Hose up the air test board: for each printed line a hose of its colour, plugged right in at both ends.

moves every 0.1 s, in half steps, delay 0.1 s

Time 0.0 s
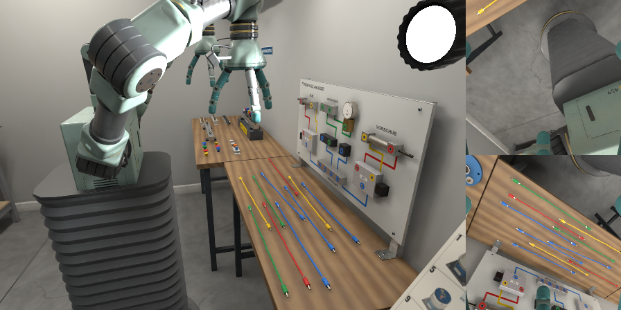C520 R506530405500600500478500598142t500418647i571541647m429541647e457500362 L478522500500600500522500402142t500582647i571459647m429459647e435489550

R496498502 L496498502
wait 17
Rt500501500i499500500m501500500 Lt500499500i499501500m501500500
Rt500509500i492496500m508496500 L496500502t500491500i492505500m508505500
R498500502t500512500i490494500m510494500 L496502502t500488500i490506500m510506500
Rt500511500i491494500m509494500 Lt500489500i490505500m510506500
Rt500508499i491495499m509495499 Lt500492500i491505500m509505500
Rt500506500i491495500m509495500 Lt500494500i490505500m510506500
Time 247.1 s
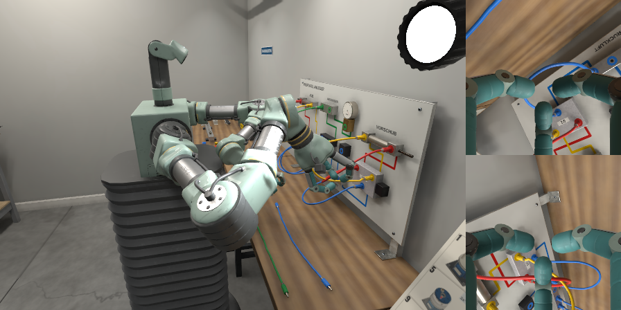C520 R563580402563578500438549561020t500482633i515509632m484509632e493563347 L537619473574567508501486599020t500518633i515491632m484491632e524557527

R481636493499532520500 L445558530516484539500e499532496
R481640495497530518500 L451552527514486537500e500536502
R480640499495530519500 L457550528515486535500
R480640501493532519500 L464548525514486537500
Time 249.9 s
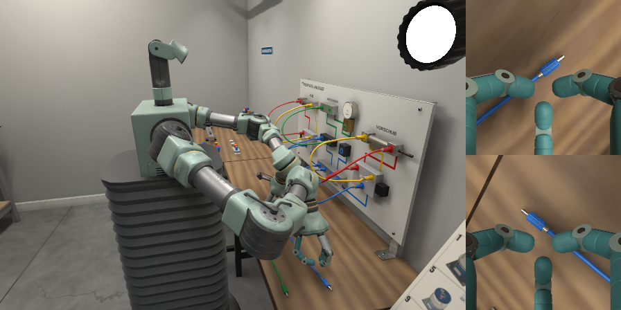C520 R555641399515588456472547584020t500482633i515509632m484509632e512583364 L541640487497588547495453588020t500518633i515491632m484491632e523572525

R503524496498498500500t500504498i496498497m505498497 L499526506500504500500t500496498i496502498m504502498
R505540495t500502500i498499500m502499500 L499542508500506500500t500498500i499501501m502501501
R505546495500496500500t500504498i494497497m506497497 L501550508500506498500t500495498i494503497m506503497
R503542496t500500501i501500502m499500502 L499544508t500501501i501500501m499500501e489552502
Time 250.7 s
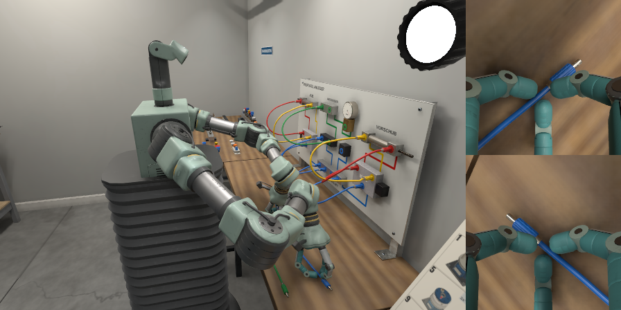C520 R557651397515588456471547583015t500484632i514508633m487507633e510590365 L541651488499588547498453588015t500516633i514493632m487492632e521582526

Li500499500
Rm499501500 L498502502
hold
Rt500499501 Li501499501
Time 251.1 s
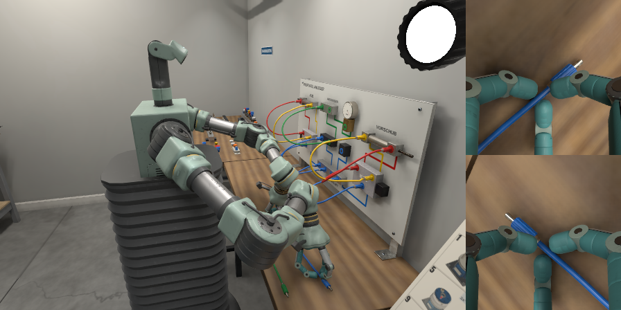C520 R557651397516588456471547583015t500485632i514507632m487507632e510590365 L541651488500588547498453588015t500516632i513493632m487493632e521583526

Ri500502501m499502501 Lm499499501
hold
Rt500502501i498501501m501501501 Lt500498500i499500501m501500501
R498502502t500505501i496499501m504499501 Lt500495501i496501501m504502501
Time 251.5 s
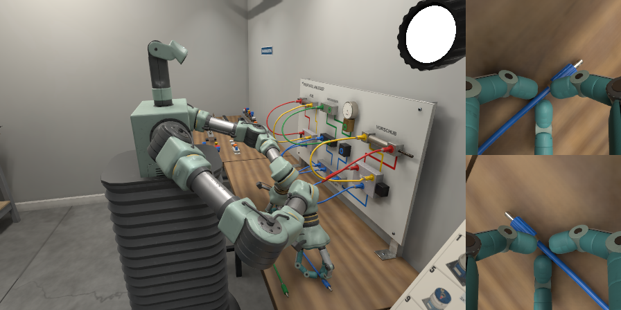C520 R557651397516588456471547583015t500484632i514507632m486507632e510590365 L541651488500588547498453588015t500516632i513493632m487493632e521583525

L497502504t500495500
Rt500505500i496498501m504498501 Lt500495500i496502500m504502500
Rt500500499i496498500m504498500 L497502504t500500499i496502500m505502500
Ri495498500m504497500 Li496502500
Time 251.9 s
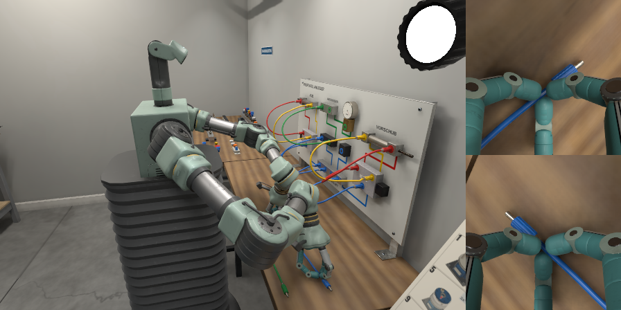C520 R557651397516588455471547583007t500489633i510505633m490506633e510590365 L541651488500588547498453588007t500512633i510495633m490495633e521583526

Rt500499499i495497499m505497499 Li495502500m501500500
Ri499500499m501500499 Li495502500
Rt500508495i490496492m510496492 Lt500494497i491504494m509504494
Rt500515489i481491482m519490482 Lt500486491i483509484m519509484
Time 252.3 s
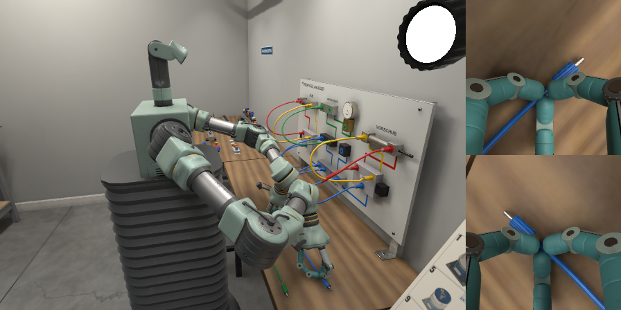C520 R557651398516588456471547583006t500487633i509504633m491504633e510591365 L541651488500588547498453588005t500513632i508496633m490496633e521583525

Rt500521483i474486472m526486472 Lt500480484i475513472m527514472
Rm525487474 Lt500479483i475514472m527514472
hold
Rt500520482 Lm528514473
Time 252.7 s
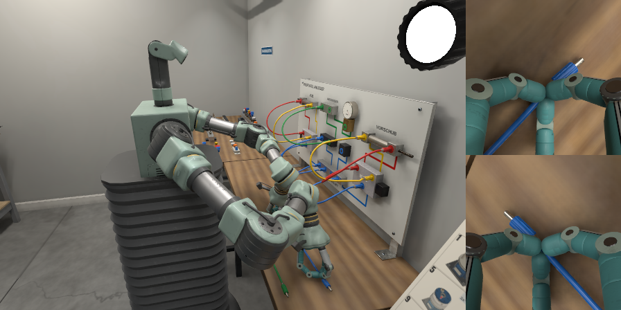C520 R557651398516588456471547583003t500489633i509502631m491502630e510591365 L541651488500588547498453588003t500511633i507497631m491497632e521583525

Rm526488476 Lt500480482
Rt500520482
Ri474487474 Li475513473
R496498501t500520482m526488475 L497498504
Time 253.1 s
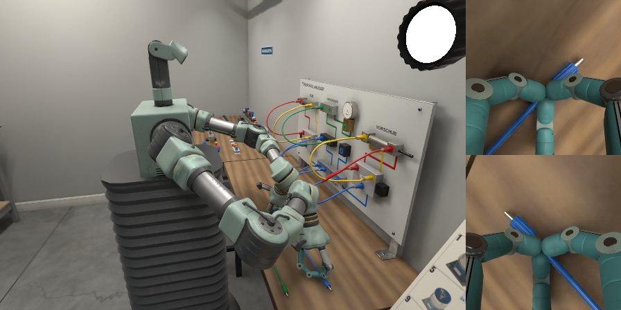C520 R557651398516588455471547583002t500490633i508502631m492502631e510591365 L541651488500588547498453588003t500511633i507497632m491497632e521583525

R495494503 L498494502
R495482505 L498482498
R495466507 L499466496
R494448509i473487474 L497448493t500479482
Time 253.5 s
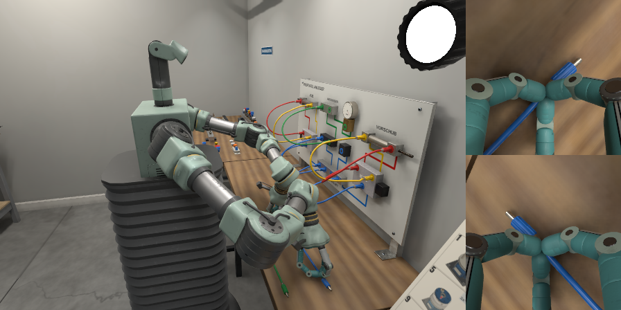C520 R557650398516588455471547583002t500490633i508502631m492502631e510590365 L541650488499588547498453588002t500511633i507498632m491497632e521582525

R494438511 L495438493
R494442509t500521481 L497442493t500479481i474513473
R495454507m526488475 L497454495
R497470506i473488473m526488474 L498472498m527513473
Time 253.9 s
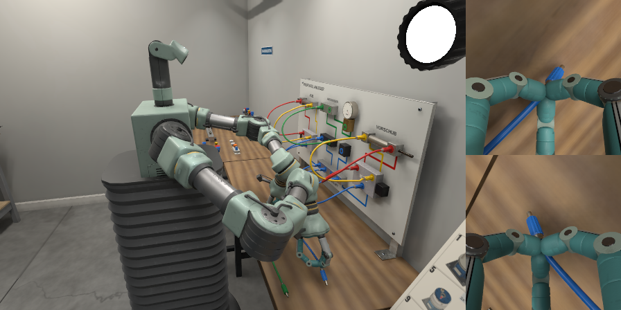C520 R556642399516588456471547583001t500490634i508501631m492501631e512585365 L541642486500588547498453588001t500510634i507498632m492499631e523574525

Rt500521480m527488474 Lt500479480
Rm527488473
Li473513472
hold
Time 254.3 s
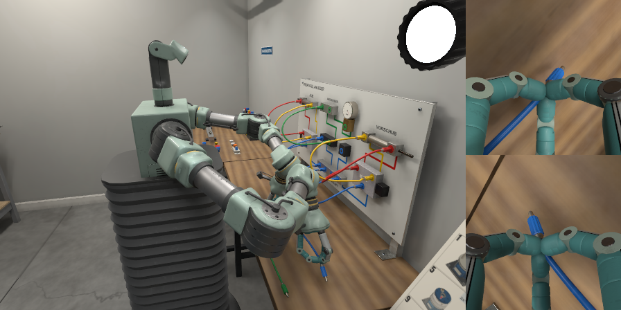C520 R556639400516588456471547583001t500491634i508501632m492501631e513583365 L541639486499588547498453588001t500510634i508499632m493499632e523572524

hold
R484486501 L488490502495502493500
R471474504 L476484500490504486500
R456462511 L464476500482506475500
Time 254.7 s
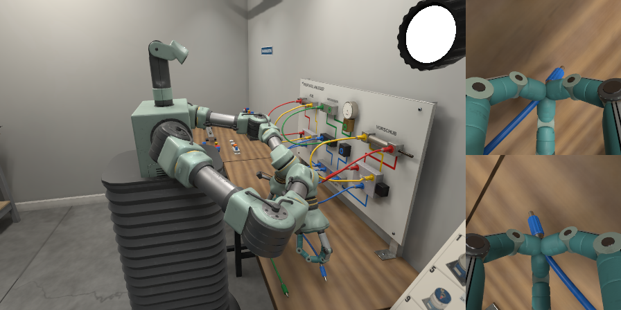C520 R555639399515588456471547583001t500491634i508501632m492501631e513582364 L541639486501589546498454589001t500510634i508499632m493499632e523571525

R448454522 L454470499477508468500e506488552
R450452535 L449468500474510461500e504492549
R458452548500502502500 L451470500472512459500
R470452562e551444536 L453476501472512459500
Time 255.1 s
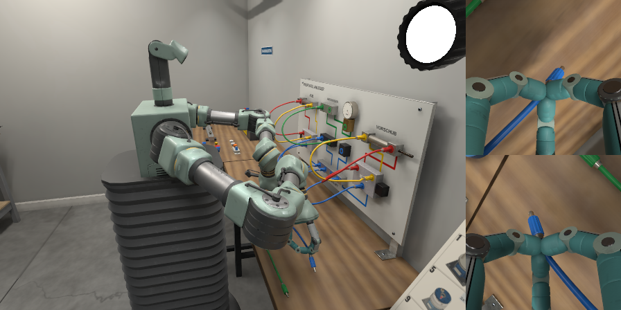C520 R548632403516588456471547583001t500491634i508501632m492501631e513577363 L534635485520592535495465594001t500510634i508499632m493499632e524569532

R478452574e563432550 L457482501472512461500
R483448584500498500500e567428561 L463486504470510461500
R483446593498494500500e573420578 L469488505467510462500
R484440603494486497500e575414599 L480490509465508464500
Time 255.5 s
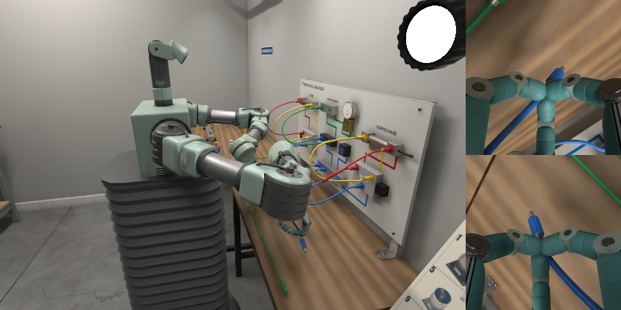C520 R544625414516588456470547583001t500491634i508501632m492501631e522566371 L529632484543588519495482598001t500510634i508499632m493499632e524568538

R485438611491476494500e575404617 L492492511465506466500
R484438611485468494500e569400630 L506492515466502470500
R485442605481460491500e557414641 L518494517469498477500
R485446595479458491500e543422638 L528494517471496479500
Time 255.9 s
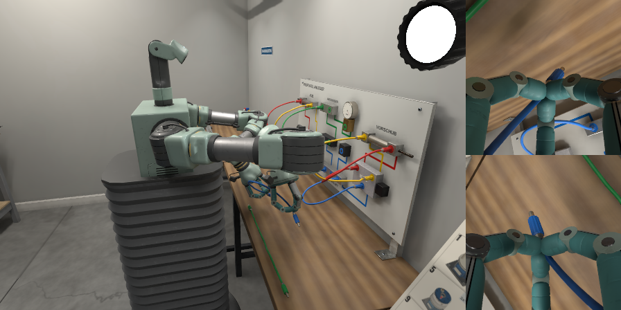C520 R542616432524585454461552576001t500491634i508501632m492501631e534551389 L529631486559581501496501600001t500510634i508499632m493499632e523573546

R486448589479456491500e527418636 L532492515475496482500
R487452585477456490500e519428635 L536490514477494480500
R487452585477456490500i473487472e510436631 L536486514479494480500
R487452585477456490500e497434633 L538482514479492478500
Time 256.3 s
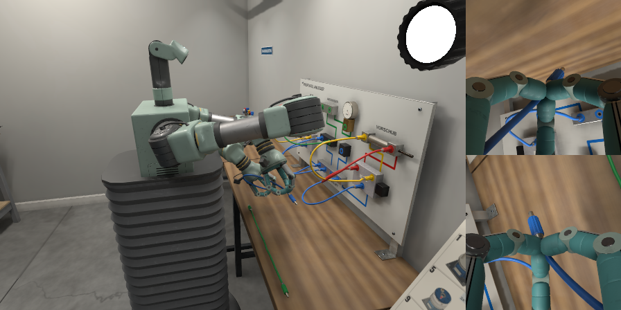C520 R540607446541578452448563558001t500491634i508501632m492501631e539537411 L535630488568573492494516599001t500510634i508499632m493499632e520581556

R487454585477456490500e488436630 L540482514480492475500
R489454585478456488500e481442622 L542478515480494473500
R489454585476456488500 L544476515481496469500
R493454582476456488500e472456601 L546472515483496467500i472512472
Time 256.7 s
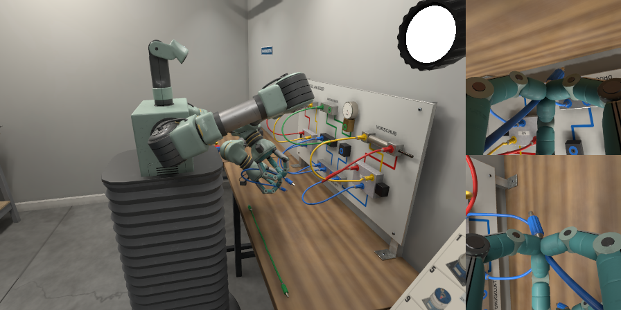C520 R539600460557568455441573535001t500491634i508501632m492501632e538526433 L542627490577562487494528596001t500510634i508499632m493499632e516586563

R500456577475456490500e470464584 L546472513483498465500
R511462569477456490500e479478557 L549472512486500463500
R525468559477454490500e486490534 L551474512486502461500m527513472
R543476547477454490500e501504508 L553474512488504462500
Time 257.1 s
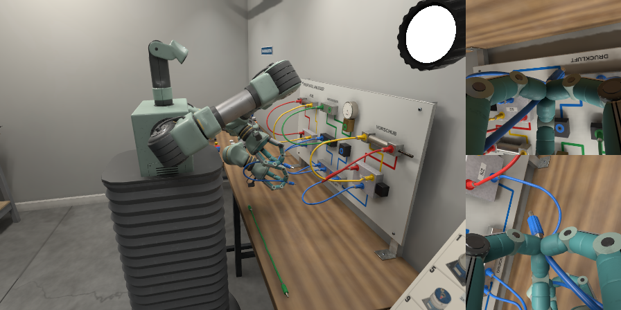C520 R540593473571559462440579509001t500491634i508501632m492501632e532519448 L550622493588544483499537593001t500510634i508499632m493499632e514587569

R559482536477454490500 L555478511489506464500
R573490526479456491500e528538454 L557482511491506468500t500478479
R582494519479454491500e535550433 L557488509491508470500
R589496514481454491500e538568413 L559494509490508474500
